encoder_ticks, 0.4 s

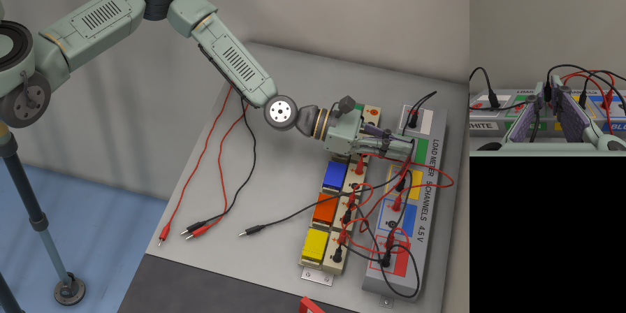R joints -51 95 113 99 29 -34 52, 961 -38 101, 94 -32 -7, -32 -95 0, 12. Torso joints 621. Base. Camera 621 -873 1084, 1 64 -77, 100 -2 -1
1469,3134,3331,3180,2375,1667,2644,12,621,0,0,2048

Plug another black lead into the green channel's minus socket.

1457,3130,3323,3164,2391,1693,2633,9,620,0,0,2048
